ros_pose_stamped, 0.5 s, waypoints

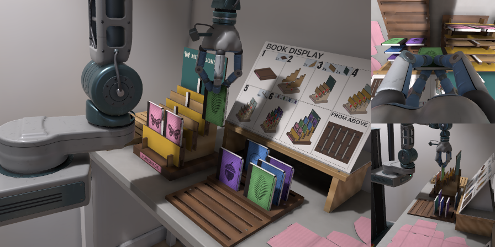R 510 -32 286, 1 0 -100, 59 81 0, 12, tips 0 -16 156, 15 0 157, 0 15 157, -15 0 157. Base. Camera 2 -690 492, 50 79 -36, 86 -51 8
pose: {position: {x: 0.5103, y: -0.0318, z: 0.2862}, orientation: {x: 0.308, y: 0.951, z: 0.001, w: 0.004}}
gripper: {position: 0.0117}
thumb: {thumb_x: 0.0000, thumb_y: -0.0158, thumb_z: 0.1562}
index: {index_x: 0.0154, index_y: 0.0000, index_z: 0.1573}
middle: {middle_x: 0.0000, middle_y: 0.0149, middle_z: 0.1570}
ring: {ring_x: -0.0148, ring_y: 0.0000, ring_z: 0.1567}
base: {forward: 0.0000, left: 0.0000, turn_left: 0.000}

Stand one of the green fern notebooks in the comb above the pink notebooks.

pose: {position: {x: 0.4475, y: 0.1019, z: 0.3125}, orientation: {x: 0.308, y: 0.951, z: 0.000, w: -0.001}}
gripper: {position: 0.0000}
thumb: {thumb_x: 0.0000, thumb_y: -0.0066, thumb_z: 0.1513}
index: {index_x: -0.0023, index_y: 0.0000, index_z: 0.1473}
middle: {middle_x: 0.0000, middle_y: -0.0015, middle_z: 0.1476}
ring: {ring_x: 0.0015, ring_y: 0.0000, ring_z: 0.1473}
